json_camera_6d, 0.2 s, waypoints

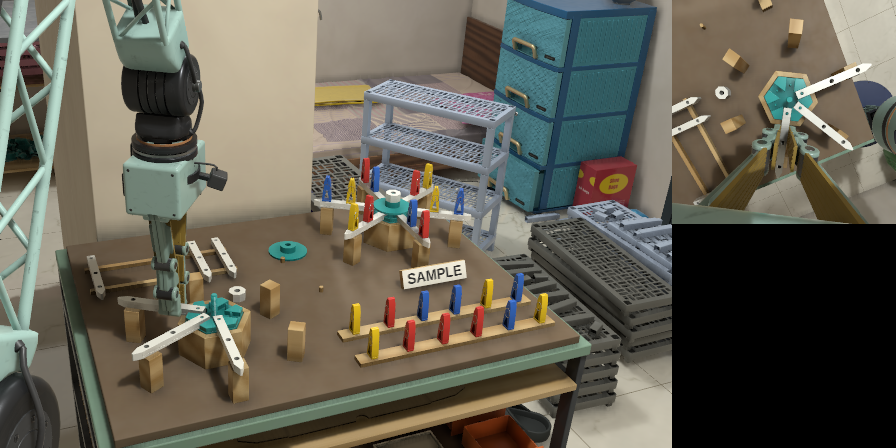R -250 112 1242, -5 89 45, -17 43 -89, 13. Base. Camera 1538, 5 -89 -45
{"arm": {"position": [-0.250, 0.112, 1.242], "rotation": [0.985, 0.116, -0.127, -0.165, 0.435, -0.885], "gripper": 0.013}, "base": [0.000, 0.000, 0.000]}

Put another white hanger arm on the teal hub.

{"arm": {"position": [-0.250, 0.112, 1.241], "rotation": [0.985, 0.115, -0.127, -0.165, 0.434, -0.885], "gripper": 0.029}, "base": [0.000, 0.000, 0.000]}
